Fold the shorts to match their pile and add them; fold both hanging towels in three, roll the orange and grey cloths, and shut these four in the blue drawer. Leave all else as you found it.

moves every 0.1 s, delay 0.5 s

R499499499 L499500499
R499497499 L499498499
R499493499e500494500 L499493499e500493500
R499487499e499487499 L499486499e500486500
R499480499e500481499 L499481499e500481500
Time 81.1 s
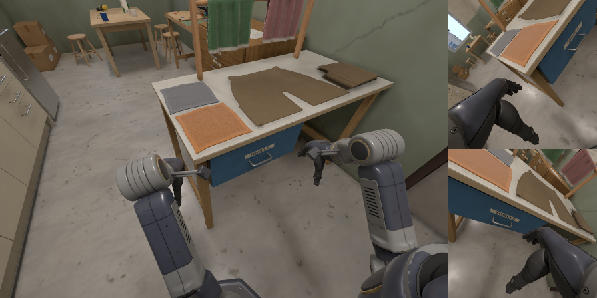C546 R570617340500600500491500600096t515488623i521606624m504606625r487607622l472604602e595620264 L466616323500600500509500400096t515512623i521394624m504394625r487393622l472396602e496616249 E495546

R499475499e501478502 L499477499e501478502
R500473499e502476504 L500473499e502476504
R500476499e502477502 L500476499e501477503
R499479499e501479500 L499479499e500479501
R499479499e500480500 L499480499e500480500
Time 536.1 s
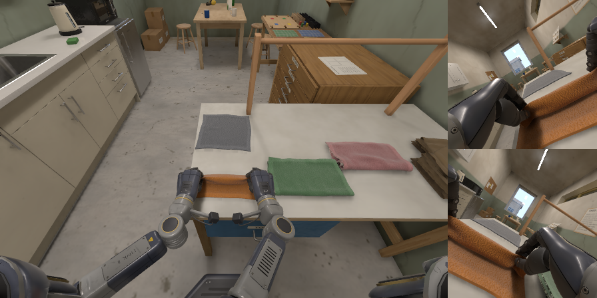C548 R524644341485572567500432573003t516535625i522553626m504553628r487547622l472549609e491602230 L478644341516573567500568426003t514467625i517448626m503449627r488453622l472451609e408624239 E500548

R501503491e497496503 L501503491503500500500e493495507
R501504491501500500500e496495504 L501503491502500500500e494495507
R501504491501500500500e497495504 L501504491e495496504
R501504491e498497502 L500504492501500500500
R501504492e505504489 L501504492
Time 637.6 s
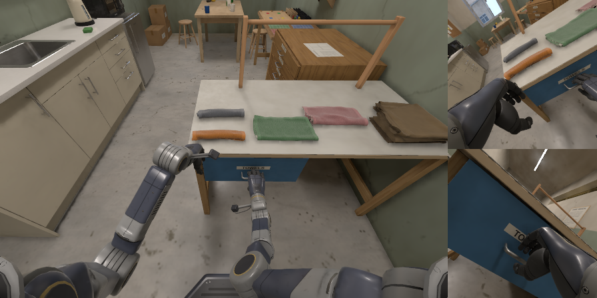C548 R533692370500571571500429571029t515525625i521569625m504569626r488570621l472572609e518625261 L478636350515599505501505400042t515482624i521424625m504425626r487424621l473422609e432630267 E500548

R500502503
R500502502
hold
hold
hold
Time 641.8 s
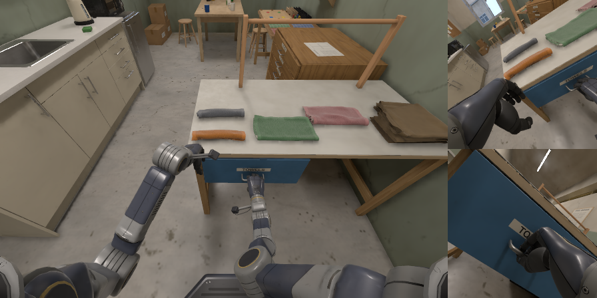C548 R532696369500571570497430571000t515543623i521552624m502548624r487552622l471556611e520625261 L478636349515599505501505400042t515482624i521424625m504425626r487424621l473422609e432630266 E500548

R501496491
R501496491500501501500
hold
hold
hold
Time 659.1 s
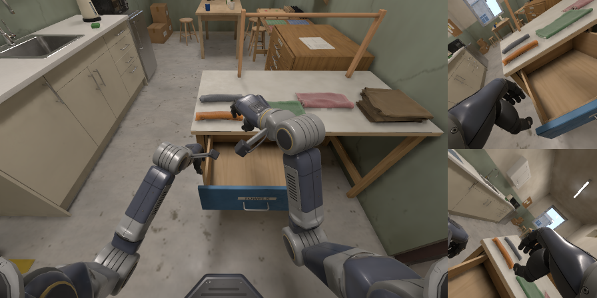C548 R510590356486586550452450572031t515523624i522569625m504570625r487570622l473572609e556625280 L478636350515599505501505400042t515482624i521424625m504425626r487424621l473422609e432630267 E500548

R495536486485502502500e521496497
R498534486486503501500e520496497
R503532487486504501500e520495497
R507529489487506501500e520494498
R512525491489508500500e521493498
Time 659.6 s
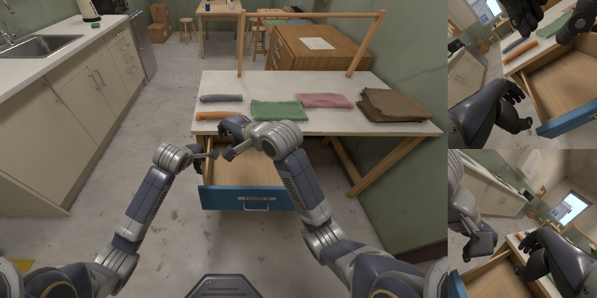C548 R501608349479594526453467582031t515523624i522569625m504570625r487570622l473572609e568623280 L478636350515599505501505400042t515482624i521424625m504425626r487424621l473422609e432630267 E500548

R517521494491510499500e521491499
R523515498493511498500e522489499
R526509502496512498500e522488499
R528504504498513498500e522488499
R528501504500513498500e520488499
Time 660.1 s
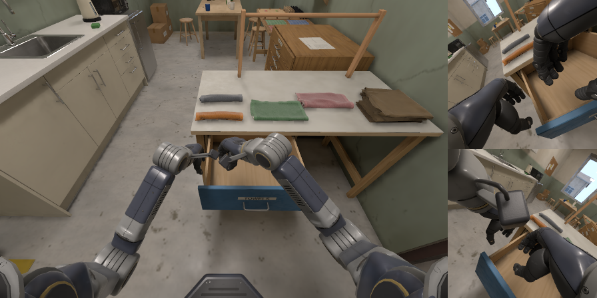C548 R502626342478597503461488591031t515523624i522569625m504570625r487570622l473572609e579621278 L478636350515599505501505400042t515482624i521424625m504425626r487424621l473422609e432630267 E500548

R525499504501511498500e518489499
R522498504501509498500e515489499
R519497503501508498500e512491499
R516497502501507498500e509493499
R511498501501505499500e507495499
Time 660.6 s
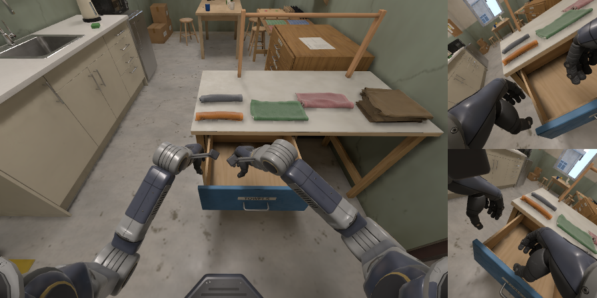C548 R516632343481598499483498598031t515523624i522569625m504570625r487570622l473572609e591615276 L478636350515599505501505400042t515482624i521424625m504425626r487424621l473422609e432630267 E500548

R506499500e504496500
hold
hold
R500499499
hold
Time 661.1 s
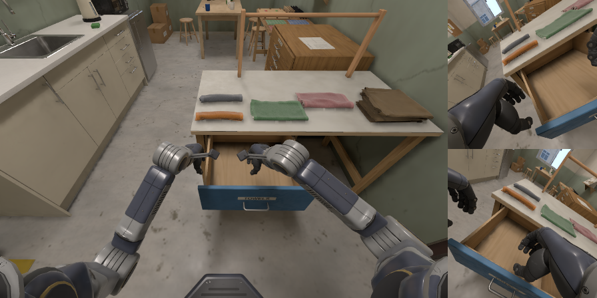C548 R527631345484599504499496600031t515523624i522569625m504570625r487570622l473572609e597610275 L478636350515599505501505400042t515482624i521424625m504425626r487424621l473422609e432630267 E500548

B501500500
B505499500
B513498500
R500501501 B522497500
B530497500
B538496500
B544495500
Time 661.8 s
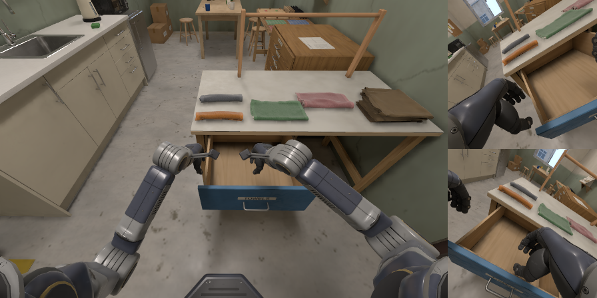C548 R528631345484599504500496600031t515523624i522569625m504570625r487570622l473572609e598610276 L478636350515599505501505400042t515482624i521424625m504425626r487424621l473422609e432630268 E500548

B549494500
B553493500
B556493499
B557493499
B558493500
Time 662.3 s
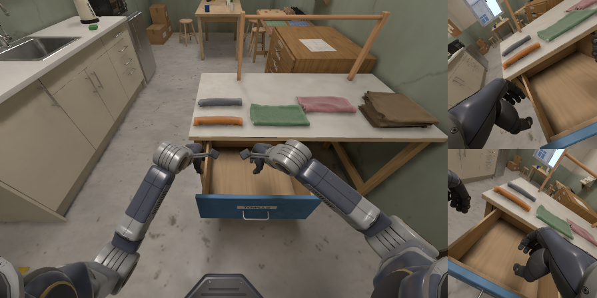C548 R528631346484599504500496600031t515523624i522569625m504570625r487570622l473572609e598610278 L478636350515599505501505400042t515482624i521424625m504425626r487424621l473422609e433630271 E500548

B558493500
B556493500
B553493500
B549494500
B544495500
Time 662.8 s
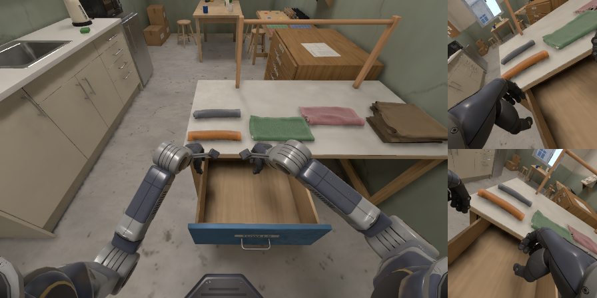C548 R528631345484599504500496600031t515523624i522569625m504570625r487570622l473572609e598610278 L478636350515599505501505400042t515482624i521424625m504425626r487424621l473422609e432630270 E500548

B537496500
B530496500
B523497500
B515498500
hold
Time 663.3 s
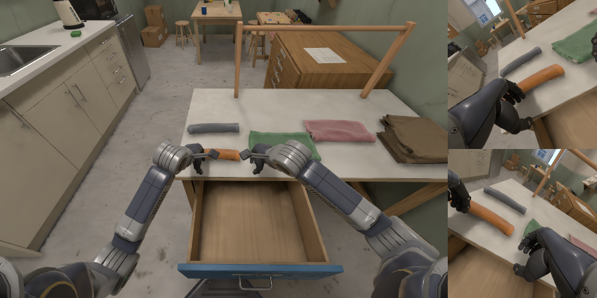C548 R528631345484599504499496600031t515523624i522569625m504570625r487570622l473572609e597610274 L478636349515599505501505400042t515482624i521424625m504425626r487424621l473422609e432630267 E500548

hold
hold
hold
hold
hold
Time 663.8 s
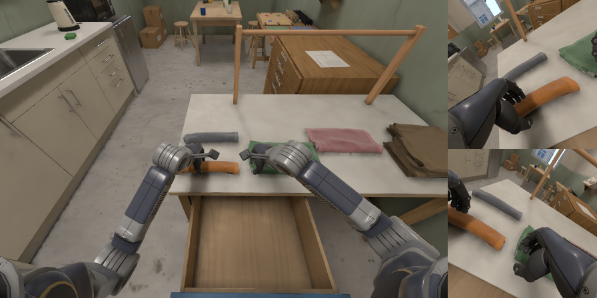C548 R528631344484599504500496600031t515523624i522569625m504570625r487570622l473572609e597610274 L478636349515599505501505400042t515482624i521424625m504425626r487424621l473422609e432630266 E500548

hold
hold
hold
hold
R494501502t500496501i499504501m500504500r500504500l500504500 L495500501t500503500i500497501m500496500r500497500l500496500
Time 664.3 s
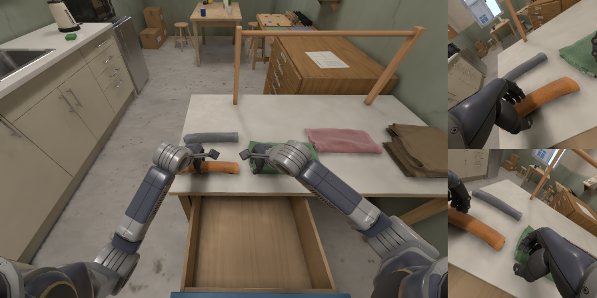C548 R528631345484599504500496600031t515523624i522569625m504570625r487570622l473572609e597610275 L478636350515599505501505400042t515482624i521424625m504425626r487424621l473422609e432630267 E500548

R488503505t500488501i499513501m500513500r500513500l500513500 L490500503t500512500i500489501m500488500r500488500l500488500
R484503507t501482500i500519500m500518500r501515501l500516500 L486501504t500513500i500488500m500487499r500487500l500490500
R482503508m500515500r500515500 L484501504
R480504508 L483501504l500498500
R480505509 L483500504l500497499
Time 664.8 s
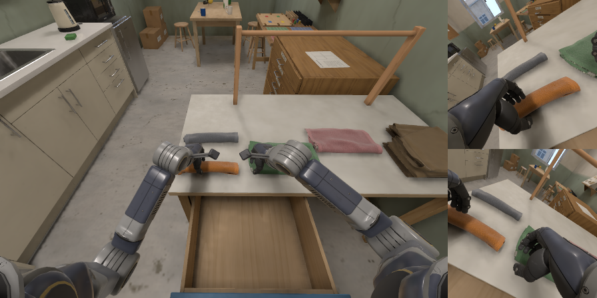C548 R527631345484599504500496600031t515523624i521569625m504570625r487570622l473572609e597610276 L478636350515599505500505400042t515482624i521424625m504425626r487424621l473422609e432630267 E500548

R479505509t500499500l500501500 L482500504
R479505509e486495517 L482500505
R480505509l500501500 L483501505l500500501
R482504508l500501500 L485501504
R484503507 L486500503l500500501
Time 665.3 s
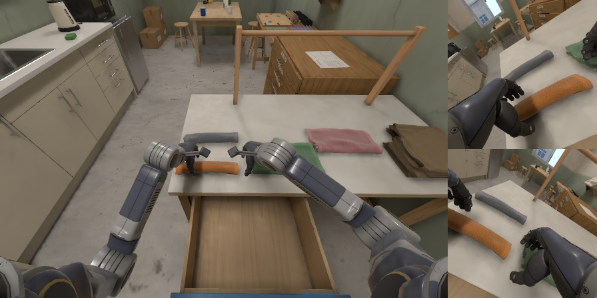C548 R517634350484599504499496600068t515505624i521589625m504588626r487589622l473589609e590610283 L469637353515599505501505400068t515495624i521412625m504412625r487411621l472410609e430630266 E500548

R487502505 L489500503
R493501502 L494500501500500500500
R498500500
hold
L501499499
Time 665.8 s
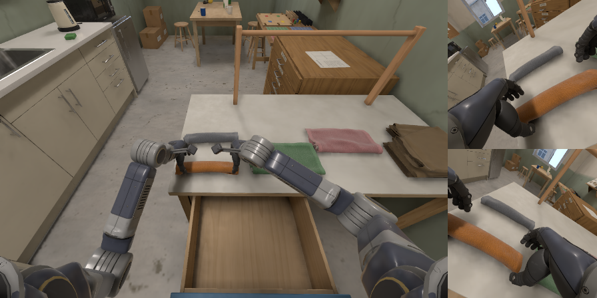C548 R508636355484599504499496600069t515505624i521589625m504589626r487589622l473590609e583608291 L461637355515599505501505400068t515495624i521412625m504412625r487411621l473410609e429629265 E500548

R501500499
R501503500 L500502500
R500506501 L500505501
R500508501 L501508501
R501509501 L501509501499500500500
R501509500 L500509501
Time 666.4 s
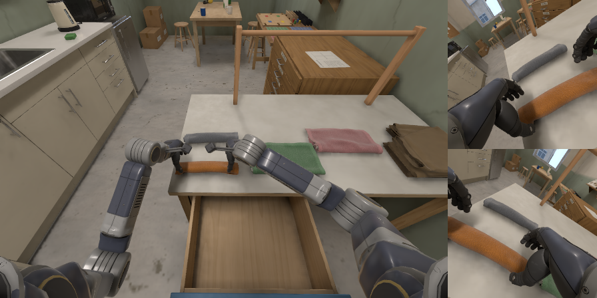C548 R505637356484599504500496600069t515505624i521589625m504589626r487589622l473590609e581608292 L459637356515599505500505400068t515495624i521412625m504412625r487411621l472409608e428629265 E500548

R500510500 L500510500
R500511499e500501498 L500511499
R500511499 L500511499
R501510499 L500510499
R500509499 L500510499
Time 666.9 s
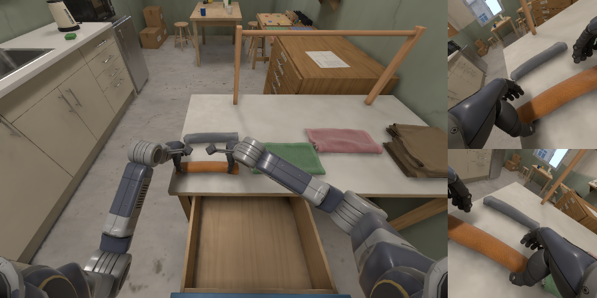C548 R505641357484599504500496600069t515505624i521589625m504589626r487589622l473590609e581609290 L459641357516599504500504400068t515495624i521412625m504412625r487411621l472409608e429630264 E500548

R500508499 L500508499
R500507499 L500506499
L500503499
hold
L501500499
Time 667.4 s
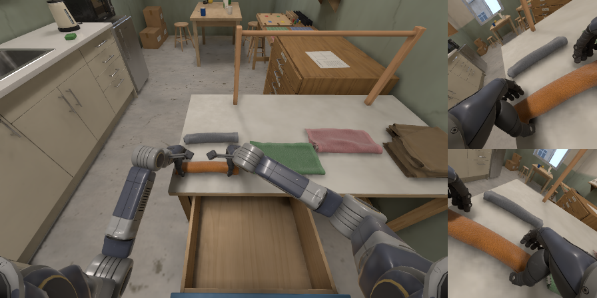C548 R505647357484599504500496600069t515505624i521589625m504589626r487589622l473590609e581611289 L459647357516599504500504400068t515495624i521412625m504412625r487411621l472409608e431631261 E500548

hold
R500500499
L500500499
L500502499
L500502499
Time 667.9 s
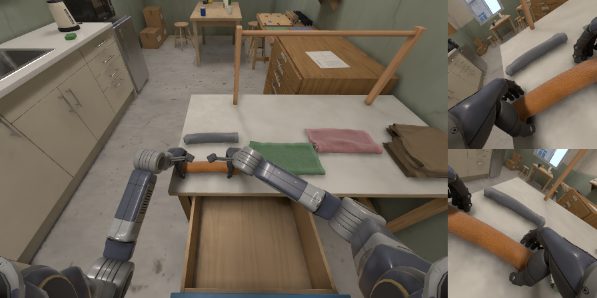C548 R505650357484599504500496600069t515505624i521589625m504589626r487589622l473590609e581612288 L459650357516599504500504400068t515495624i521412625m504412625r487411621l472409608e431632260 E500548

R500500499 L500502499
L501502499
R500501499 L501503499
hold
hold
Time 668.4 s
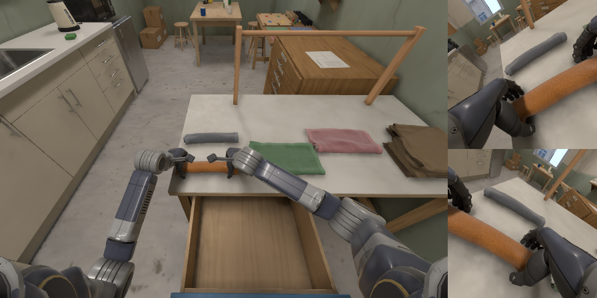C548 R505650357484599504500496600069t515505624i521589625m504589626r487589622l473590609e581612288 L459651357516599504500504400068t515495624i521412625m504412625r487411621l472409608e431632260 E500548

R500499500
hold
Rt500505500i500495500m500496500r500496500l500497500 L500503499t501495500i500505500m500504500r500504500l500507501
Rt500506500m500495500r500495500l500496500 Li500506500m500505500r500505500l500508501
Ri500495500m500495500l500497500 L500502499i500506500r500505500
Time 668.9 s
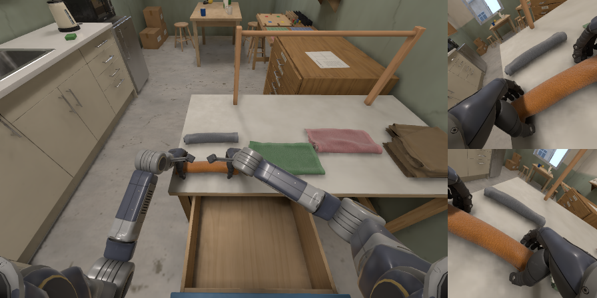C548 R505650357484599504500496600069t515505624i521589625m504589626r487589622l473590609e581612288 L459651357515599503500503400069t515496624i521412625m504412625r487411621l472409608e431632260 E500548

Rt500505500i500495500m500495500r500495500l499500499 Lt500494500i500505500m500505500r500505500l500505500
Rt500504500i500495500m500495500r500495500l499503498 Lt500494500i500506500m500505500r500505500l500505500
Rt500504500i500495500m500495500r500495500l499503498 Lt500494500r500505500
Rt500504500i500495500m500495500r500495500l499508498 Lt500494500i500505500m500505500r500505500l500505500
Rt500504500i500495500m500494500r500495500 Lt500493500i500505500m500505500r500505500l500505500
R500500499t500504500i500495500m500494500r500495500 L500501499r500505500l500505500
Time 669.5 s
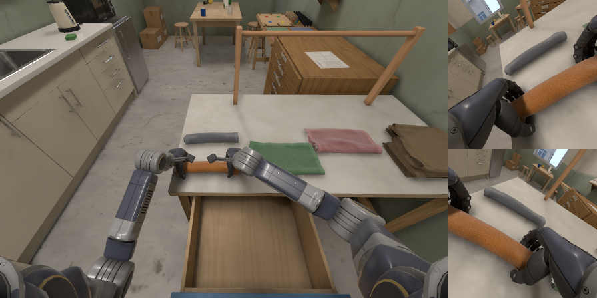C548 R505650358484599504500496600057t515511624i521583625m504583626r487584622l474583611e581612288 L459651357515599503500503400062t515495624i521418625m504417625r487416621l472418609e431632260 E500548

R500501499t500504500i500495500m500494500r500495500 Lt500493500i500504500m500504500r500505500l500505500
Rt500504500i500495500m500494500r500495500 Lt500493500i500504500m500504500r500505500l500505500
Rt500504500i500495500m500494500r500495500 Li500504500m500504500r500505500l500505500
Ri500495500m500494500r500495500 L501502500t500494500i500504500m500504500r500505500l500505500
R500501500t499504500i500495500m500494500r500495500 Lt500494500i500504500m500504500r500505500l500505500
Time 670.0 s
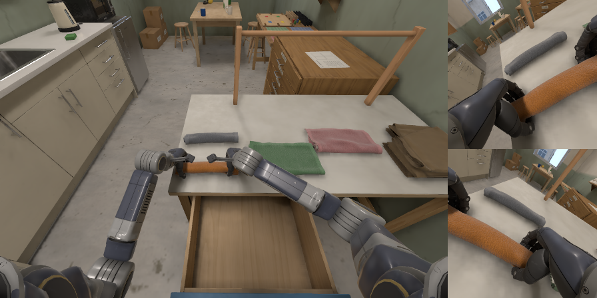C548 R505650358484599504500496600043t515517624i521575625m504575626r487576622l473590609e581612288 L459651357515599503500503400050t515491624i521426625m504424625r487424621l472425609e431632260 E500548

Ri500495500m500494500r500495500 Lt500493500i500504500m500504500r500505500l500505500
Rt500504500i500495500m500494500r500495500 L500502499i500504500m500504500r500505500l500505500
R500501499t500504500i500495500m500494500r500494500 Lt500493500i500504500m500504500r500505500l500505500
Rt500505500i500495500m500494500r500494500 Lt500493500i500504500m500504500r500505500l500505500
Rt500505500i500494500m500494500r500494500 L500501500t500493500i500505500m500504500r500505500l500505500
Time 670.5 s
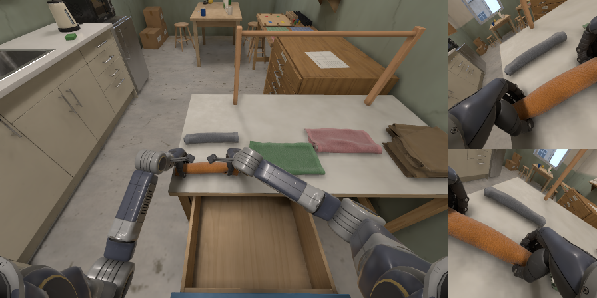C548 R505651358484599504500495600030t515522624i521567625m504565626r487568622l472590609e581612288 L459651358516599503500503400040t515486624i521432625m504431625r487433621l472434609e431632260 E500548

Rt500505500i500494500m500493500r500494500 Lt500492500i500505500m500504500r500505500l500505500
Rt500506499i500493499m500493499r500494500 L500502500t500492500i500505500m500504500r500505500l500505500
Rt500507499i500492499m500493499r500494500 Lt500492500i500506500m500504500r500505500l500506500
R500501498t500503499i500493499m500492498r500494500 L500502499t500491499i500506499m500505500r500505500l500506500
Ri499493500m500493499r500494500 Lt500489499i500507499m500505500r500505500l500506500
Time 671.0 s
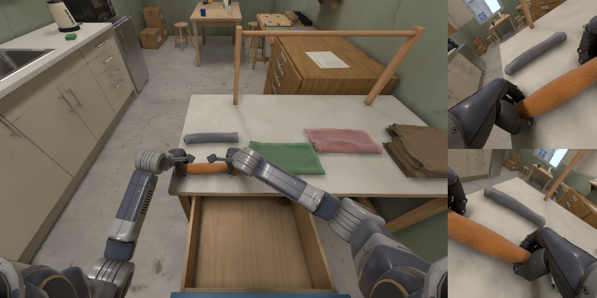C548 R505650358484599505499495600021t515525625i521562626m504559626r487560622l472590609e581612288 L459651357516599503500503400030t515482625i521437625m504436625r487439622l472441609e431632260 E500548

R500502499i499493499m500493499r500494499 Lt500490499i500506499m500505500r500505500
Rt500502500i499492498m501494499r500495499 Lt500491500i500505500m500505500r500506500
R500501498500500499500t500512498i499492497m501495498 Lt500496500i500506500m500505500r500505500
Rt502530491i499485494m501492495l500499500 Li500507499m500505500
R500502499t504545481i498479489m501488493l500498501 L500502499i500508498m500506500
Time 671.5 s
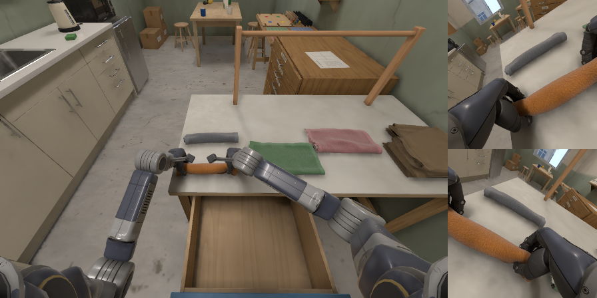C548 R505650358484599504500495600014t515524625i521555627m503552626r487551622l472590609e581612288 L459651358516599504500504400018t515476625i521444626m504443625r487447622l472450610e431632260 E500548

Rt505548477i497476487m501486492 Li500504499m500506500
Rl500498501 Lt500492498m500504499
Lt501474493i498511496m500505497
Ri497474486m500485492l501499500 Lt503458484i497520491m501509494
Ri497473486l501501500 Lt506449475i497526487m501512493
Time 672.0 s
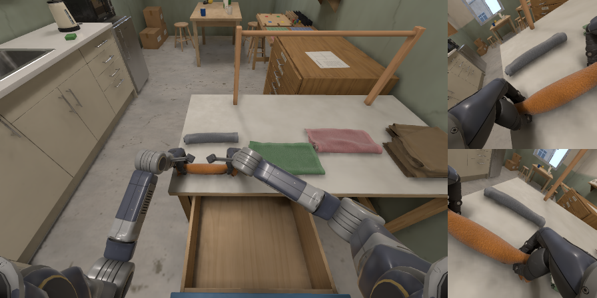C548 R505650358485599505500495600007t516527624i523550626m505549626r487547621l472589609e580612288 L459650358516599504500504400013t515477626i522448626m504448626r487452622l472451609e431632260 E500548

Rt505545478 Li497526486
R501501499 Lm500512493
Rt505545477
Ri496473485l500499500 Lt506453475m498513493
Rt505545477 L499503499i496527485
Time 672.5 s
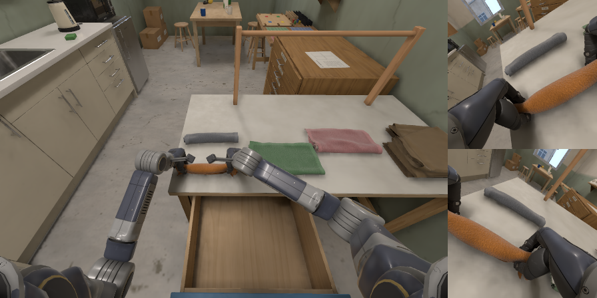C548 R505650358485599505499495600007t516529624i521551626m505549626r487547621l472586610e580612288 L460650358516599504500504400006t515471625i521450626m505450625r487452622l472451609e431632260 E500548

Lt506453475
Rl501499500 L499502499
hold
hold
R501498499l500499500 L500500499
R501496499 L500497498
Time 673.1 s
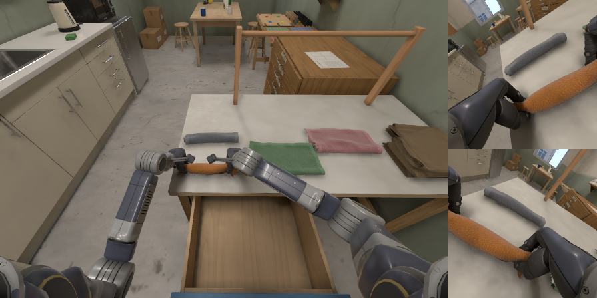C548 R505650358485599505499495600006t516529624i522551626m505550626r487547622l472586610e580612288 L460650358516599504500504400005t516470625i522449626m506449625r487452622l472451609e431632260 E500548

R501493499 L500493498
R501490498t504539482i496476488m501486493 L500490498t505456478i496526487
R501489498t503532488i497480491m500489494 L500489498t504462484i496522490m499511495
R501489498t502524493i497485494m501491496l500501500 L500489498t502470489i497518492m499509496
R501490498 L500490498t502473491i498516493m500508496
R501491498499500501500m503492496 L501490498t502472491m501509496
R502492498i503485494 L501491498
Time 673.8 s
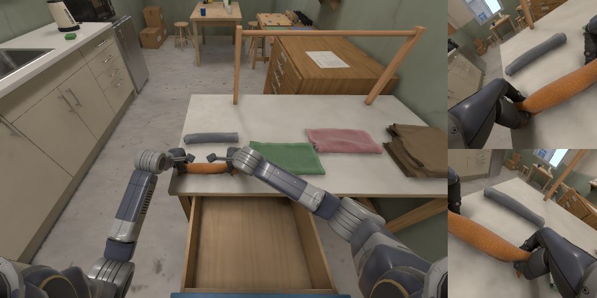C548 R505648357485599504500495600006t516529624i522551626m505550626r487547622l473585610e581612288 L460649357516599504501504400005t516470625i522449626m506449626r487452622l472451609e431631260 E500548

R502493499t503529490i503484493m500491495 L500493498
R501495499t502527491i502485494m500492495 L499495499t503468488i503519492m502510495
Rt503531489i501483493m500491495 Lt504464486i502521491
Rt503535486i500481491m501489494 Lt505460482i501524489m503512494
Rt501531489i495485493m501491495 L500500499t503467487i500520491m502510495
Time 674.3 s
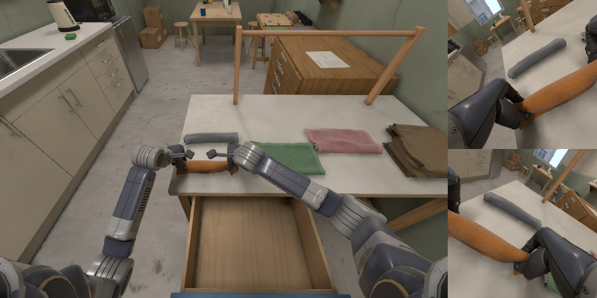C548 R506643357484599504500496600008t515527625i517550625m505549627r487547621l472586610e581610289 L460643356516599504500504400006t515470625i516448626m503449626r487452622l472451609e430631262 E500548

Rt501529490i497485493 Lt501473490i498516493m501509495
Rt501526492i498485494m501492496
hold
hold
hold
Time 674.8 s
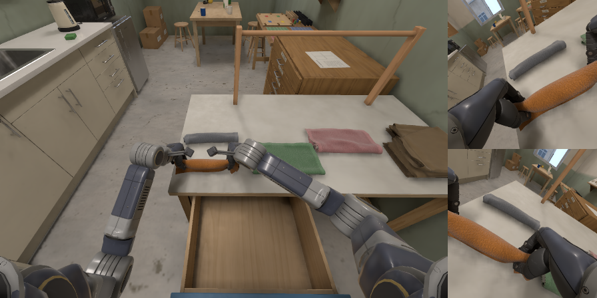C548 R506642356484599504500496600007t516527625i522550626m503548626r487547621l472586610e581610289 L460642356516599504500504400006t517470625i522448626m506449627r487452622l472451609e430630263 E500548

hold
Re491512493
R500499499e483522486
Re479523484
Re479520484 L500499499501500500500
Re479518485
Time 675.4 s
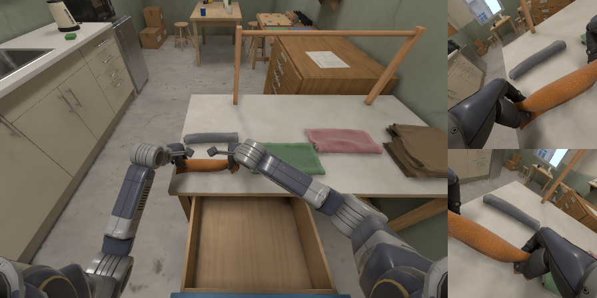C548 R506642356484599504499496600007t515528625i517551626m503549626r487547621l472586610e581610289 L460642356516599504501504400006t518470625i523448626m505449627r487452622l472451609e430631263 E500548

Re479516486
Re479514487
Re479512487
Re480510488
Re481508489
